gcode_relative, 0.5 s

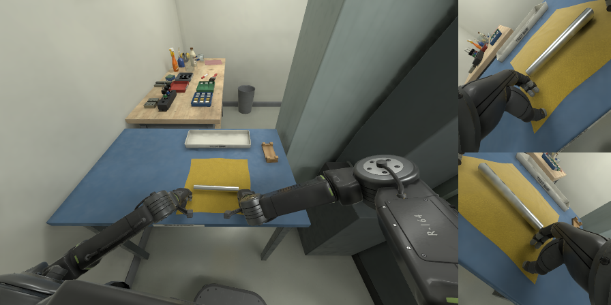R 431 10 15, 1 1 -100, 97 22 1, 34, tips 13 16 104, 20 63 105, 6 63 105, -8 34 55, -18 33 50. L 399 232 15, 0 0 -100, -100 -5 0, 34, tips 13 -16 105, 20 -63 105, 5 -63 105, -8 -33 55, -18 -33 50. Base. Camera 134 14 605, 70 11 -70, 16 -99 0

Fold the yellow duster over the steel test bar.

T1 G91 G1 X-0.4 Y0.2 Z-0.2 A0.0 B0.0 C0.0 S35.1
T1 M100 (thumb) 0.2 -0.5 1.0
T1 M100 (middle) 0.3 0.0 1.0
T2 G91 G1 X-0.6 Y0.3 Z-0.9 A0.0 B0.0 C0.0 S33.9
T2 M100 (index) 1.0 0.6 -0.1
